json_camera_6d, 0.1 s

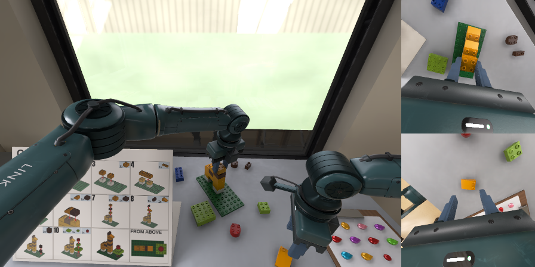R 214 244 377, 0 85 53, 38 -49 78, 51. L 67 116 563, -9 74 67, 88 -25 40, 30. Base. Camera 1254, 0 -86 -52
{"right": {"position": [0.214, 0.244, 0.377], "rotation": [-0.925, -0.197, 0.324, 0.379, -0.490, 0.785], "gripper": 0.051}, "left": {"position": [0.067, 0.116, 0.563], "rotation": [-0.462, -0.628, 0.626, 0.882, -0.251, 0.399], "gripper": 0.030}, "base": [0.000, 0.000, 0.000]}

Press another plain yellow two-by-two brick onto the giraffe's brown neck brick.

{"right": {"position": [0.215, 0.244, 0.379], "rotation": [-0.925, -0.196, 0.325, 0.379, -0.487, 0.786], "gripper": 0.051}, "left": {"position": [0.067, 0.129, 0.571], "rotation": [-0.460, -0.620, 0.635, 0.883, -0.247, 0.399], "gripper": 0.000}, "base": [0.000, 0.000, 0.000]}
